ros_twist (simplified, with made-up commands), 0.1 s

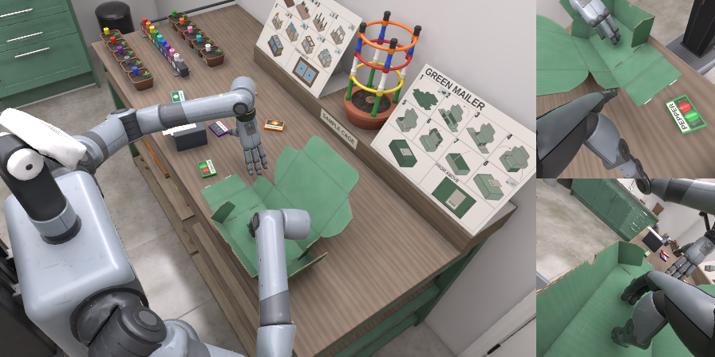R 474 14 819, 1 1 -100, -7 100 1, 50, tips 16 14 123, 26 79 125, 6 82 124, -13 40 65. L 570 332 869, -5 47 -88, -5 88 47, 96, tips 17 16 120, 33 -143 96, 6 -153 102, -22 -144 97. Base. Camera 144 -531 1819, 35 56 -75, 86 -51 2

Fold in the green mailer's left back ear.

right_twist: {linear: {x: 0.000, y: 0.000, z: 0.000}, angular: {x: 0.00, y: 0.00, z: 0.00}}
right_gripper: {position: 0.054}
right_thumb: {thumb_x: 0.000, thumb_y: 0.000, thumb_z: 0.000}
right_index: {index_x: 0.000, index_y: 0.000, index_z: 0.000}
right_middle: {middle_x: 0.000, middle_y: 0.000, middle_z: 0.000}
right_ring: {ring_x: 0.000, ring_y: 0.000, ring_z: 0.000}
left_twist: {linear: {x: 0.043, y: -0.184, z: -0.022}, angular: {x: 0.00, y: 0.00, z: 0.00}}
left_gripper: {position: 0.096}
left_thumb: {thumb_x: 0.000, thumb_y: 0.000, thumb_z: 0.000}
left_index: {index_x: 0.000, index_y: 0.000, index_z: 0.000}
left_middle: {middle_x: 0.000, middle_y: -0.010, middle_z: -0.011}
left_ring: {ring_x: 0.000, ring_y: 0.000, ring_z: 0.000}
cmd_vel: {linear: {x: 0.000, y: 0.000}, angular: {z: 0.00}}
